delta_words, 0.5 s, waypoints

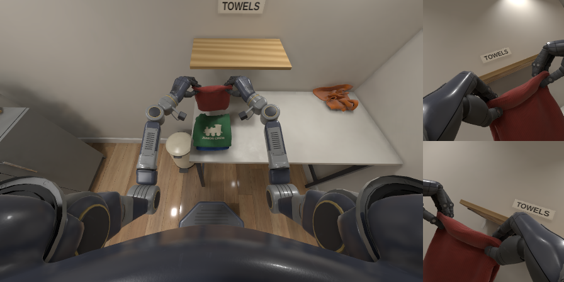R 73 439 537, -56 55 62, -20 -82 54, 3, tips 17 38 125, 18 57 127, 3 54 126, -12 47 122, -27 49 109. L -64 438 535, 56 54 62, -20 82 -54, 4, tips 16 -34 125, 21 -53 126, 3 -52 127, -13 -47 122, -28 -49 109. Base. Head 0 60. Camera 694, 0 87 50, 100 0 0

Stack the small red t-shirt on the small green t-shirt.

R right 3 down 138 near 124 tipnear 4 cw 4 tipright 2 close 3t502531486i502479492m501490495r501498499l500500500 L right 2 down 137 near 124 tipnear 4 ccw 3 tipleft 3 close 4t503468487i498521491m502511495r500501500l501500500 E500499
